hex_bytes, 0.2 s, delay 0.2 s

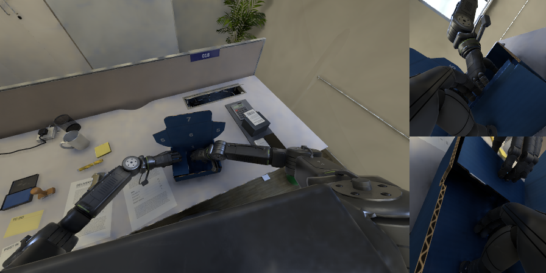R -26 703 304, 2 100 9, -98 0 22, 46, tips 12 11 105, 18 68 105, 3 70 105, -11 71 102, -23 73 92. L -148 650 278, 40 85 34, -86 48 -20, 47, tips 13 -9 104, 18 -69 105, 3 -69 105, -10 -70 102, -23 -71 92. Base. Camera 1459, 0 83 55, 100 0 0

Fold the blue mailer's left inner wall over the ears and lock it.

80080080080080080065C80080080080080080080080080080080080080080080081081F8816FD87983474F8017DA80180080080080080C8008008308007FF832800800800800
